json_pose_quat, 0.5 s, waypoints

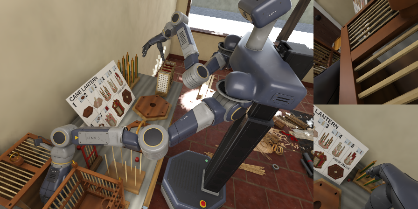R 476 -133 331, 0 0 -100, 100 0 0, 96, tips 15 -12 123, 21 106 124, 4 106 125, -13 107 122, -28 104 102. L 589 582 66, -2 0 -100, 7 -100 0, 38, tips 15 -20 124, 24 -73 125, 6 -73 125, -10 -40 66, -21 -39 60. Base. Camera 228 723 735, 17 -74 -65, -95 -30 9
{"right": {"position": [0.476, -0.133, 0.331], "rotation": [0.000, -0.707, -0.707, 0.002], "gripper": 0.096, "thumb": [0.015, -0.012, 0.123], "index": [0.021, 0.106, 0.124], "middle": [0.004, 0.106, 0.125], "ring": [-0.013, 0.107, 0.122], "little": [-0.028, 0.104, 0.102]}, "left": {"position": [0.589, 0.582, 0.066], "rotation": [0.001, 0.999, 0.036, -0.010], "gripper": 0.038, "thumb": [0.015, -0.020, 0.124], "index": [0.024, -0.073, 0.125], "middle": [0.006, -0.073, 0.125], "ring": [-0.010, -0.040, 0.066], "little": [-0.021, -0.039, 0.060]}, "base": [0.000, 0.000, 0.000]}

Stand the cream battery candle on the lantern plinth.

{"left": {"position": [0.590, 0.583, 0.060], "gripper": 0.018, "thumb": [0.016, -0.031, 0.122], "index": [0.023, -0.065, 0.125], "middle": [0.006, -0.067, 0.124], "ring": [-0.010, -0.040, 0.063], "little": [-0.021, -0.039, 0.057]}}
